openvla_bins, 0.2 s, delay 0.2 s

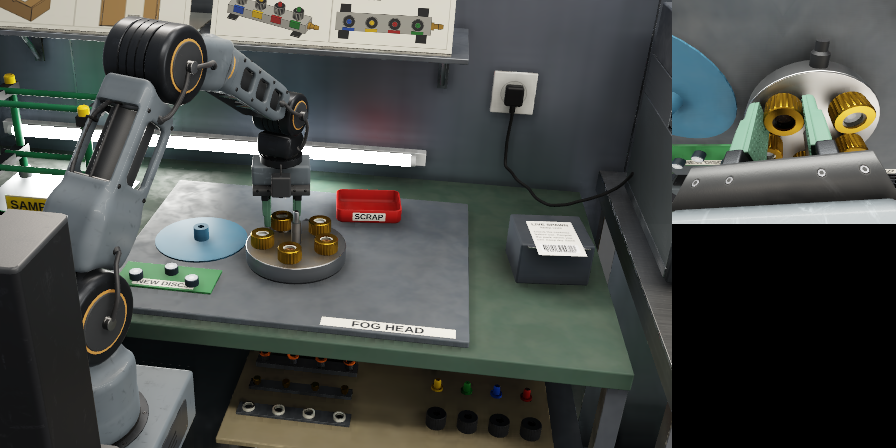R -92 -14 1376, -2 88 47, 100 -1 5, 37. Base. Camera 698, 3 -88 -47

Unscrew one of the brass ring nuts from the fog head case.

128 128 128 130 48 85 71 128 128 128
